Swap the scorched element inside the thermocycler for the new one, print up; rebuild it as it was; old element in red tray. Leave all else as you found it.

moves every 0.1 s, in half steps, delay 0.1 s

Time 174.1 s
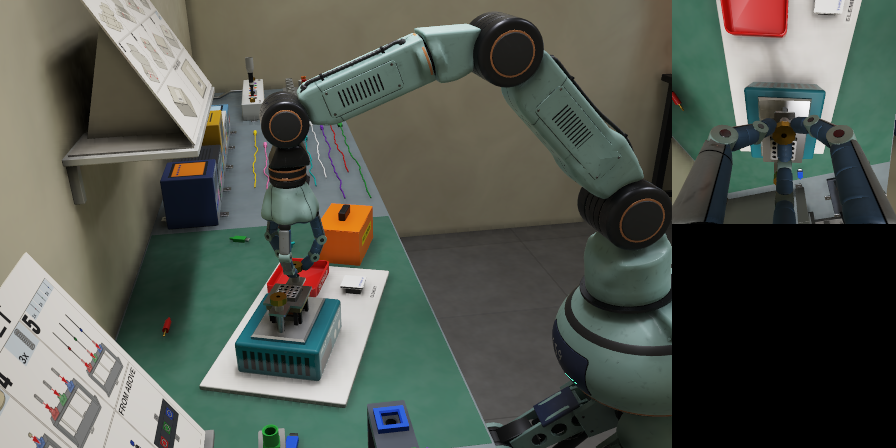C524 R478628492500600500576500435020t500482646i516508646m485510645e561544505

hold
Rm515492492
hold
R500492500
R500484500
R502488500
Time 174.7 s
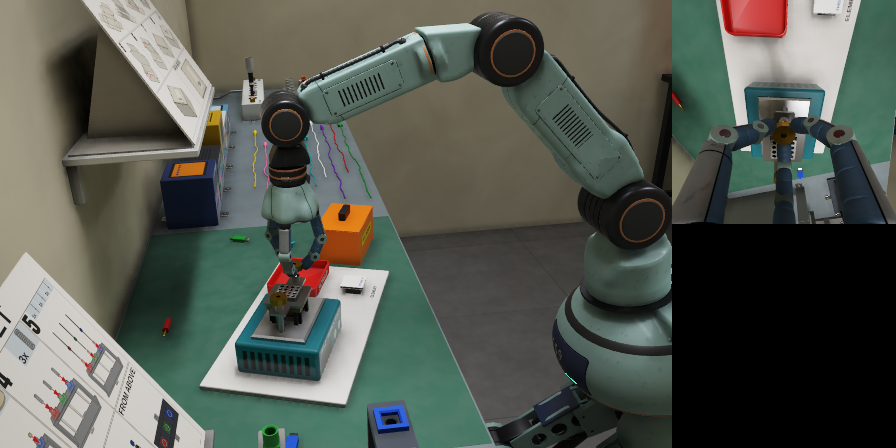C524 R478627492500600500576500435021t500481646i516508646m484509646e561543505

R500496500
hold
hold
hold
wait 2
R510492500500518500500
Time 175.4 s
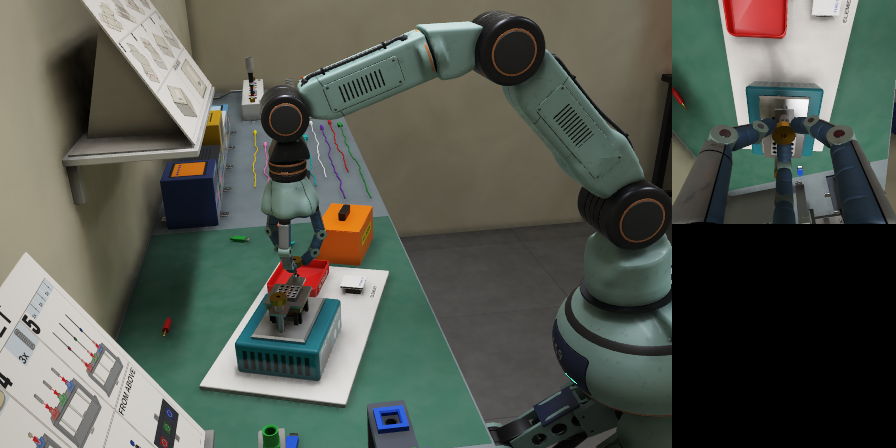C524 R478626492500600500576500435021t500481646i516508646m484509646e562543505

R522486501500540500500
R533490501500564500500
R541498501500582500500t500515493i481490490m516490491
R551508499500590500500t500517491i479489487m518488489
R557516500500590500500t500519490i477487485m521487487
